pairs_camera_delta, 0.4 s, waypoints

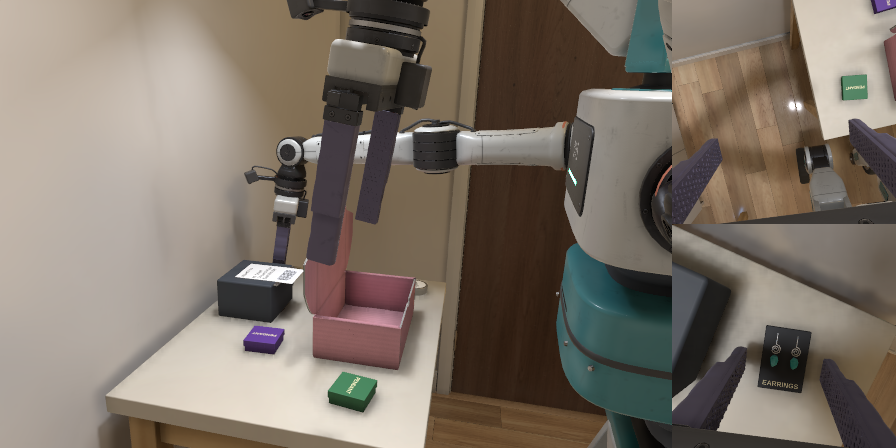R -127 94 1145, -16 95 26, -1 -27 96, 74. L 12 3 495, -16 93 32, 33 -25 91, 128. Base. Camera 1258, 2 -96 -27

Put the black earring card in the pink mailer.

R: position x=+2 y=+24 z=+8 rotation rx=+0.1 ry=+0.5 rz=+0.3 | L: position x=+0 y=+0 z=+0
